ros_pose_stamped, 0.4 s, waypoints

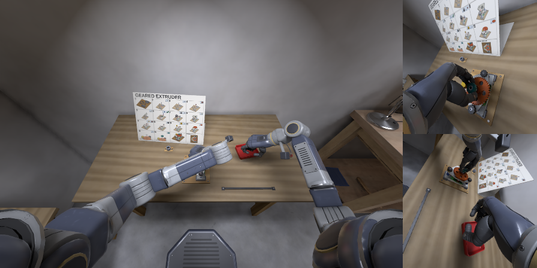R 486 -249 125, 0 1 -100, 34 94 1, 11, tips 17 29 107, 18 65 108, 6 44 74, -10 40 66, -21 39 59. L 468 4 103, 0 0 -100, -68 -73 0, 22, tips 15 -27 124, 24 -63 126, 6 -65 125, -10 -42 56, -22 -42 51. Base. Head 0 50. Camera 111 -2 734, 64 0 -77, 0 -100 0
right_pose: {position: {x: 0.4855, y: -0.2486, z: 0.1249}, orientation: {x: -0.170, y: -0.985, z: -0.003, w: 0.001}}
right_gripper: {position: 0.0107}
right_thumb: {thumb_x: 0.0173, thumb_y: 0.0287, thumb_z: 0.1067}
right_index: {index_x: 0.0176, index_y: 0.0652, index_z: 0.1077}
right_middle: {middle_x: 0.0061, middle_y: 0.0437, middle_z: 0.0742}
right_ring: {ring_x: -0.0099, ring_y: 0.0401, ring_z: 0.0661}
right_little: {little_x: -0.0210, little_y: 0.0391, little_z: 0.0594}
left_pose: {position: {x: 0.4685, y: 0.0037, z: 0.1027}, orientation: {x: -0.930, y: 0.368, z: 0.000, w: 0.001}}
left_gripper: {position: 0.0223}
left_thumb: {thumb_x: 0.0153, thumb_y: -0.0267, thumb_z: 0.1242}
left_index: {index_x: 0.0238, index_y: -0.0633, index_z: 0.1255}
left_middle: {middle_x: 0.0059, middle_y: -0.0646, middle_z: 0.1253}
left_ring: {ring_x: -0.0105, ring_y: -0.0420, ring_z: 0.0561}
left_little: {little_x: -0.0220, little_y: -0.0417, little_z: 0.0506}
base: {forward: 0.0000, left: 0.0000, turn_left: 0.000}
head: {pan: 0.000, tilt: 0.873}

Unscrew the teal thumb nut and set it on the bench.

right_pose: {position: {x: 0.4855, y: -0.2488, z: 0.1247}, orientation: {x: -0.170, y: -0.985, z: -0.003, w: 0.001}}
right_gripper: {position: 0.0110}
right_thumb: {thumb_x: 0.0173, thumb_y: 0.0285, thumb_z: 0.1067}
right_index: {index_x: 0.0170, index_y: 0.0650, index_z: 0.1079}
right_middle: {middle_x: 0.0060, middle_y: 0.0436, middle_z: 0.0735}
right_ring: {ring_x: -0.0100, ring_y: 0.0403, ring_z: 0.0660}
right_little: {little_x: -0.0212, little_y: 0.0392, little_z: 0.0590}
left_pose: {position: {x: 0.4679, y: 0.0039, z: 0.1025}, orientation: {x: -0.923, y: 0.385, z: 0.001, w: 0.002}}
left_gripper: {position: 0.0089}
left_thumb: {thumb_x: 0.0154, thumb_y: -0.0277, thumb_z: 0.1242}
left_index: {index_x: 0.0238, index_y: -0.0629, index_z: 0.1256}
left_ring: {ring_x: -0.0105, ring_y: -0.0421, ring_z: 0.0561}
left_little: {little_x: -0.0214, little_y: -0.0413, little_z: 0.0507}
base: {forward: -0.0001, left: -0.0002, turn_left: 0.000}
